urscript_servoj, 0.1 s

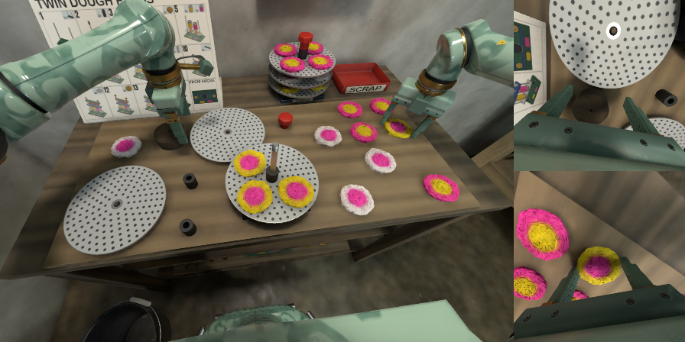R joints 103 61 -97 75 -119 98 28, 576 -461 26, -1 0 -100, -70 -72 0, 76. L joints 97 23 -78 78 121 -119 4, 608 129 70, 0 0 -100, -100 -1 0, 92. Torso joints 191. Base. Head -7 56. Camera 206 -9 430, 55 -7 -83, -12 -99 0
servoj([1.8028, 1.0636, -1.6853, 1.3054, -2.0728, 1.7139, 0.4898]) # right
rq_move(80) # right
servoj([1.6985, 0.4097, -1.3660, 1.3533, 2.1118, -2.0775, 0.0631]) # left
rq_move(43) # left
set_torso([0.191])
set_base([0.000, 0.000, 0.0000])
set_head([-0.1210, 0.9812])

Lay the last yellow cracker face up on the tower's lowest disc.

servoj([1.8258, 1.0700, -1.6872, 1.3198, -2.0804, 1.7405, 0.4855]) # right
rq_move(85) # right
servoj([1.6985, 0.4105, -1.3660, 1.3547, 2.1120, -2.0773, 0.0636]) # left
set_base([0.000, 0.000, 0.0001])
